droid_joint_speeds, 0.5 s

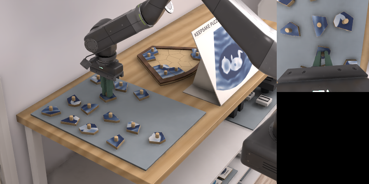R joints -19 63 61 0 56 108, 675 148 30, -1 0 -100, 100 3 -1, 11. Torso joints 456. Base. Camera -273 1090 874, 55 -64 -53, -76 -65 1

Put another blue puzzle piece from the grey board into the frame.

[0.01, -0.05, 0.00, 0.00, 0.05, -0.03, 1.00, 0.000, 0.000, 0.000, 0.000]
